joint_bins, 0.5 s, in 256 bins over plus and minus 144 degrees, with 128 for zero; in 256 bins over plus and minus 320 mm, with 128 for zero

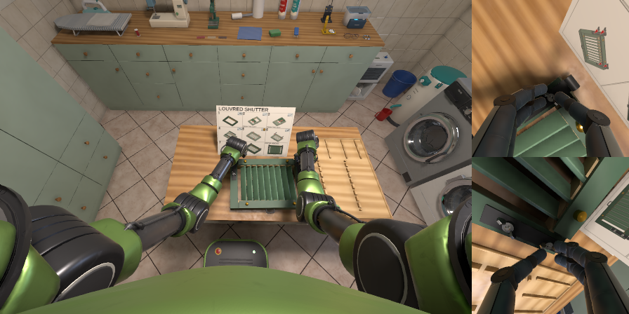R joints 10 20 63 -28 -94 -45, 587 -354 71, 28 -2 -96, 74 64 21, 11, tips 0 -14 145, 12 14 147, -12 13 146. L joints -25 19 64 -1 -53 159, 580 23 73, -1 28 -96, 73 -65 -20, 11, tips 0 15 146, 12 -13 147, -12 -13 146. Torso joints 797. Base. Camera 101 0 965, 49 1 -87, 2 -100 0

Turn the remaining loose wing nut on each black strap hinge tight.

128 136 115 146 118 174 21 128 128 128 128 128 128 128 128 128 132 127 130 151 113 71 23 128 128 128 128 128 128 128 128 128 128 128 128 128
